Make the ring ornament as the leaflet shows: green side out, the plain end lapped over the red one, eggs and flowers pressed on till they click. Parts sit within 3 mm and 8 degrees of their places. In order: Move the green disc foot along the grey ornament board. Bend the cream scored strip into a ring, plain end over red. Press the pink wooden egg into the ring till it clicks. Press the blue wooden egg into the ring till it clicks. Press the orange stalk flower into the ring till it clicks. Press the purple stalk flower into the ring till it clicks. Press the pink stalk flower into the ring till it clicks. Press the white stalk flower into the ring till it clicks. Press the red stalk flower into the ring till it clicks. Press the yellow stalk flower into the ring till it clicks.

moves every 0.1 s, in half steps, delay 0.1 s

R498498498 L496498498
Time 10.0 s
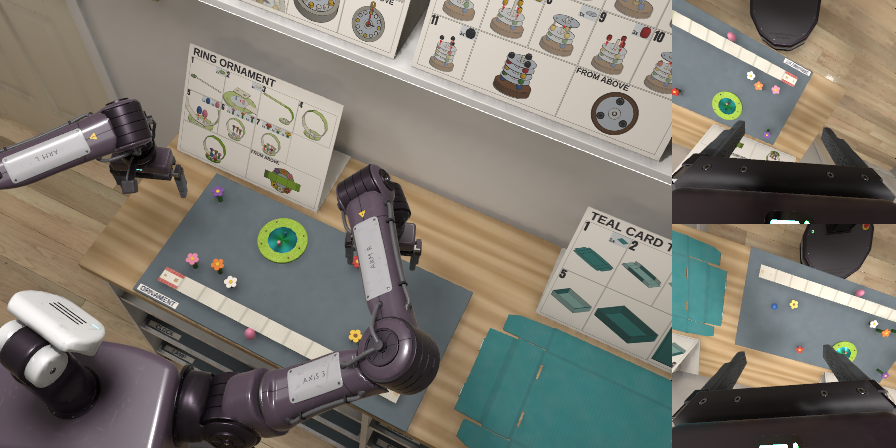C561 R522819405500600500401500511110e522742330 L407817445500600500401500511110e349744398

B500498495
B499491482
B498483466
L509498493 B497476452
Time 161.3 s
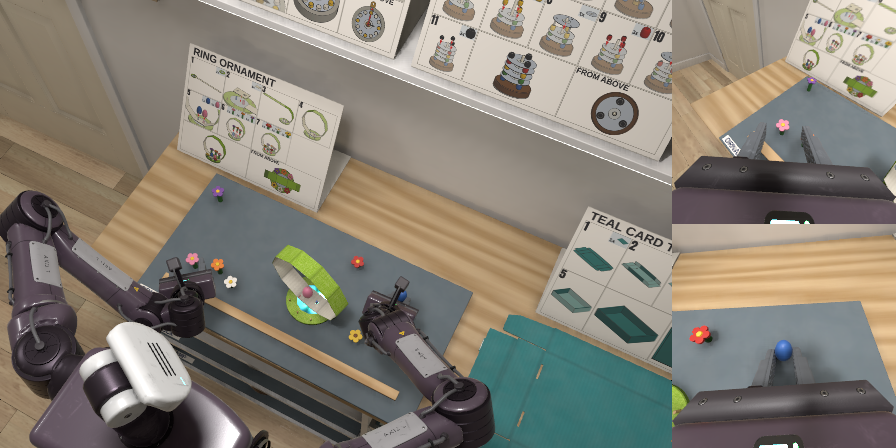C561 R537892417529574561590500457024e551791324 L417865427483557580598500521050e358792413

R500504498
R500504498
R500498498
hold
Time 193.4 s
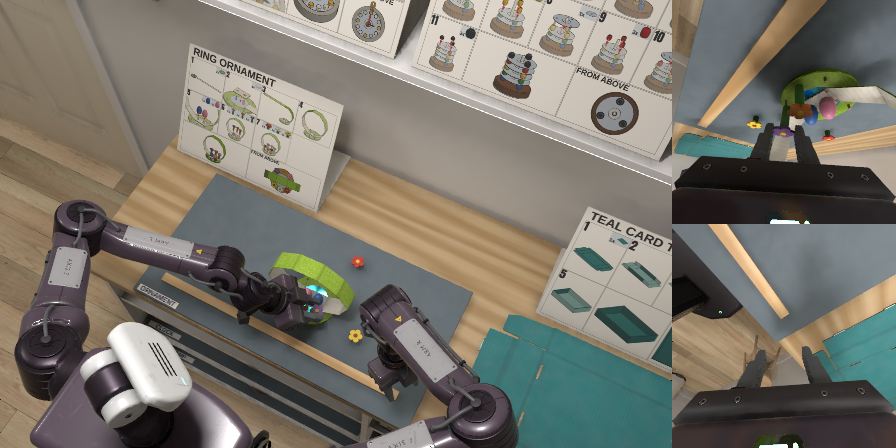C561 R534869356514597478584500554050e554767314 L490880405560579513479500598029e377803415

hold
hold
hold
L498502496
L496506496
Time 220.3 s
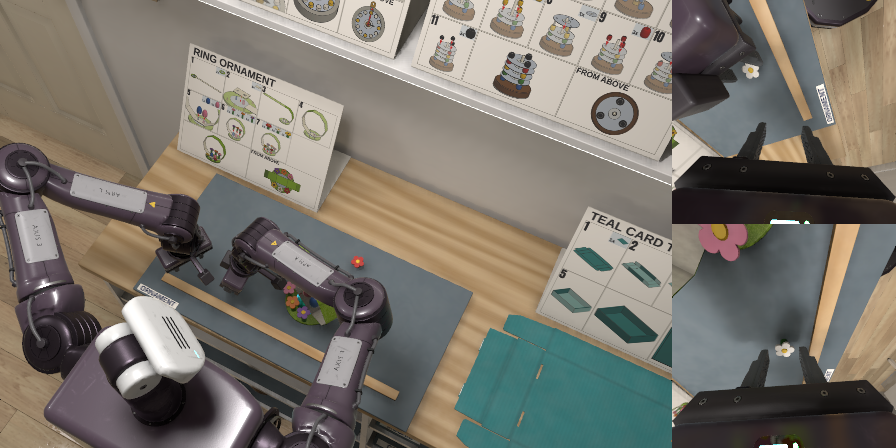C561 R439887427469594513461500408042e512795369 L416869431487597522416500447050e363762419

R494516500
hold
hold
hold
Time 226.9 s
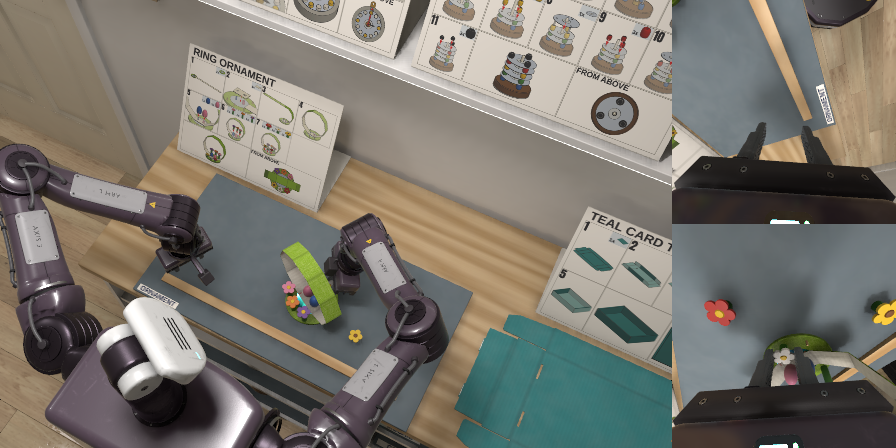C561 R496890424465594499505500400029e534789358 L416869431487597522416500447050e363763418

R500498496500500500515
R500498496500500500506
hold
hold
hold
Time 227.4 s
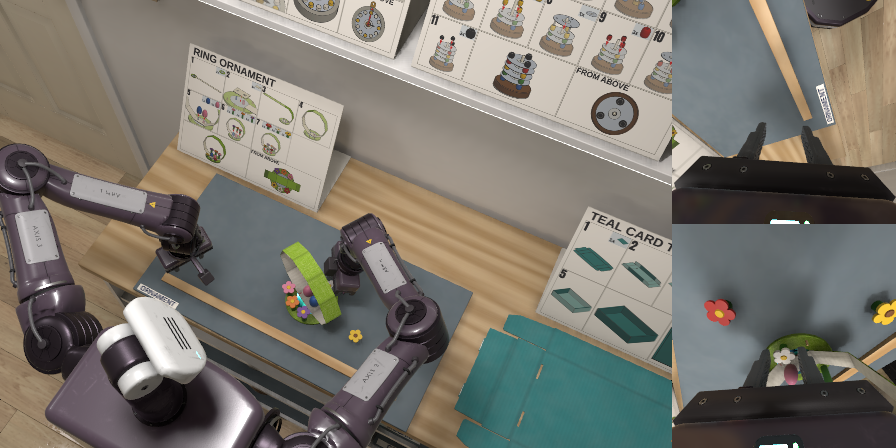C561 R496890423466594499505501400035e535789358 L416869431487597522416500447050e363763418

R504488496
R510474497500500500513
R520450499
R532430502500502502500
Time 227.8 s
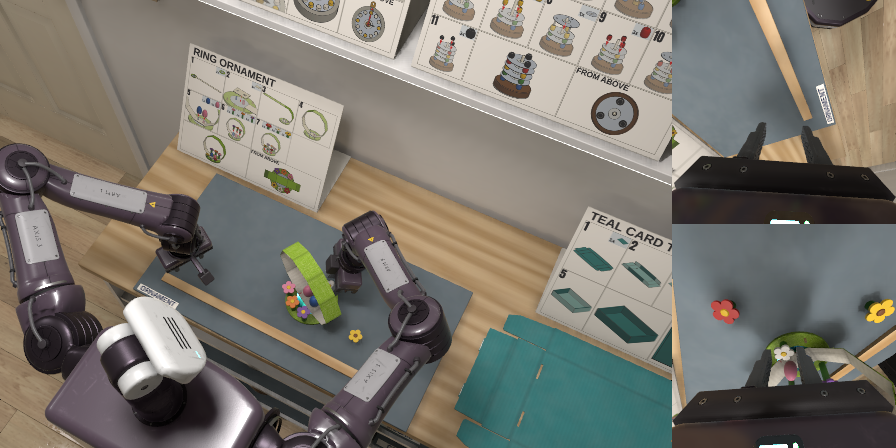C561 R497886423466594498505500400035e536787357 L416869431487597522416500447050e363763418

R557434522501514516500
R581454546502526530500
R594486557501532536500
R592512561503534536500e460548531
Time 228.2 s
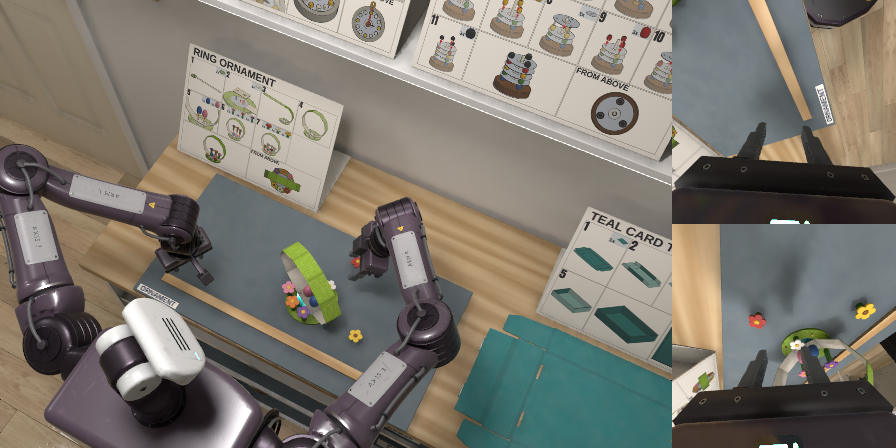C561 R512874431452588505492501400048e539784355 L416869430487597522416501447050e363763418

R557526544504524526500e458548529
R509528521503510512500
R486522503
hold
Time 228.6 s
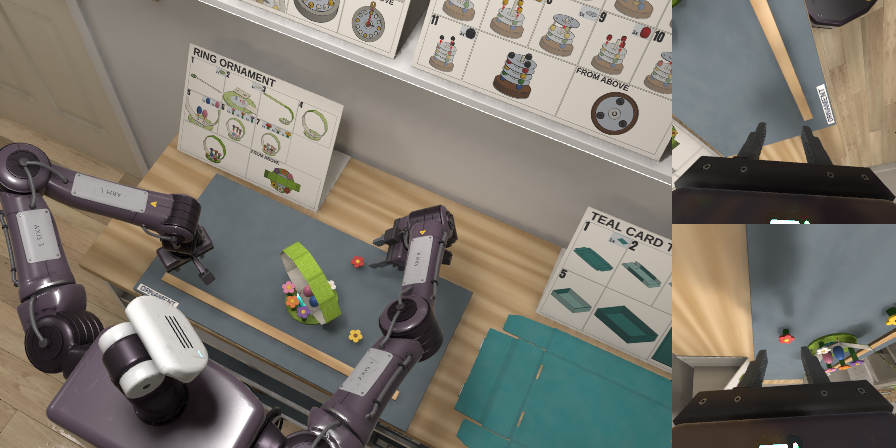C561 R521879440440578514477500403048e532793359 L416869431487597522415500447050e363763419

R498500496
hold
R498500496
hold
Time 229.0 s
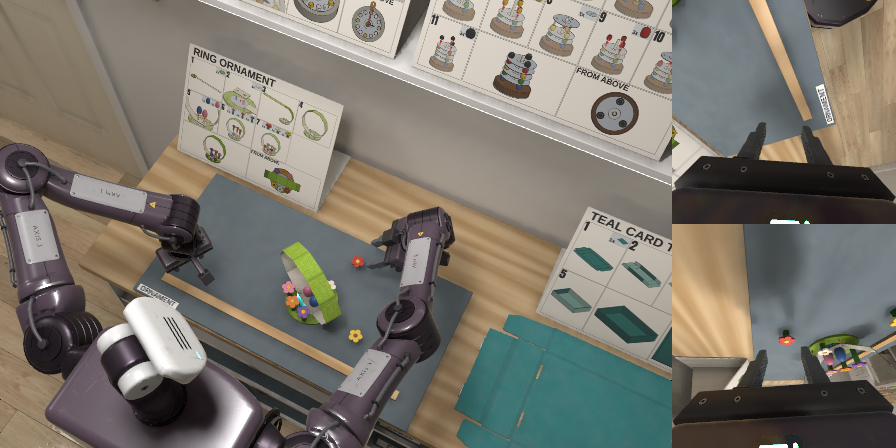C561 R520880440440579514477500403048e531794360 L416869431487597522416500447050e363763418

hold
hold
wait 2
R499498492
hold
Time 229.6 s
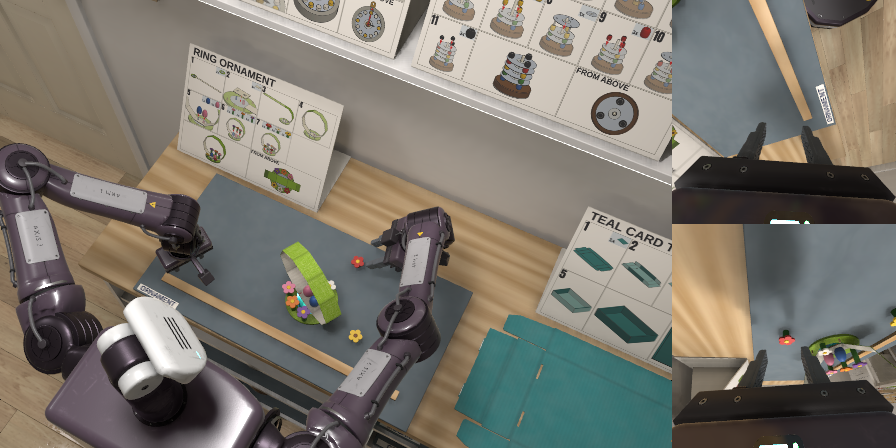C561 R520880440440579514477500403048e532794359 L416869431487597522415500447050e363763419

hold
R484514495
R472532496500500500494
R470536496
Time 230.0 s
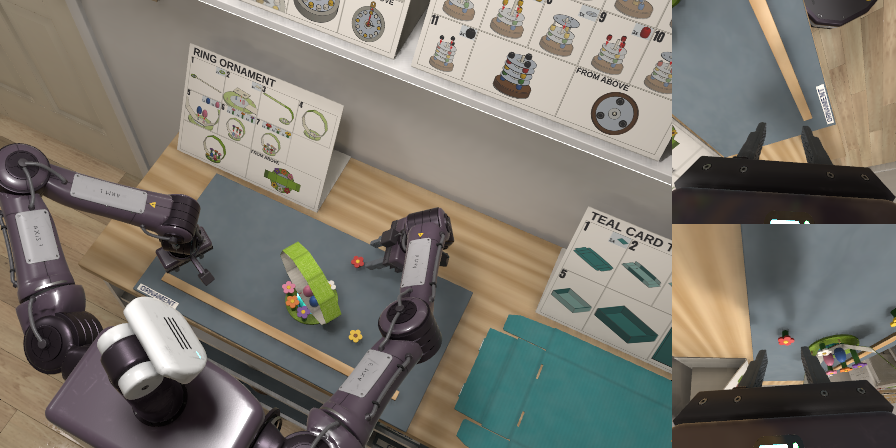C561 R518883439440579514477500403048e531796360 L416869430487597522415500447050e363763419

R474530498
R478526500
R480522501
R488512497
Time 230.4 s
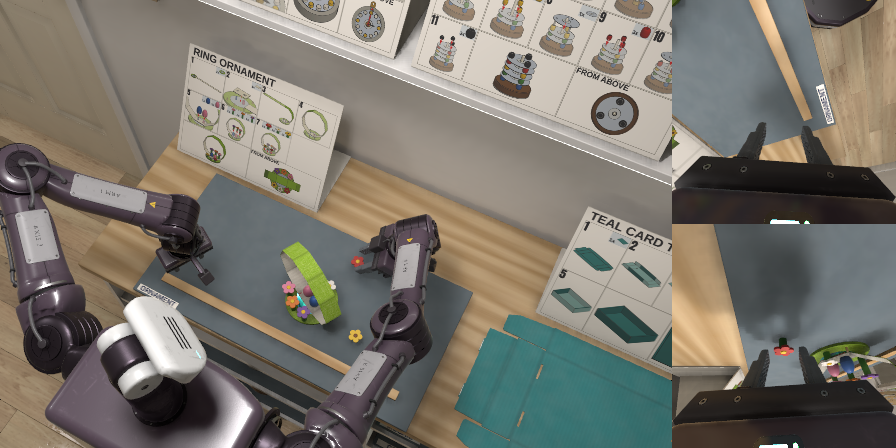C561 R513889440440579514477500403042e528799361 L416869431487597522416500447050e363763419

hold
hold
R498498494
R498498494500500500460
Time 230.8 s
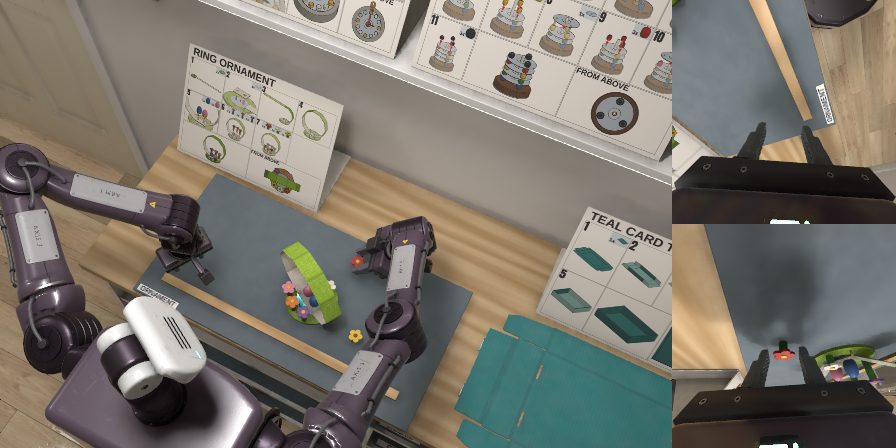C561 R512891440440579514477500403042e527801361 L416869431487597522415500447050e363763419

R498498494500500500460
R498498496500500500460
hold
hold
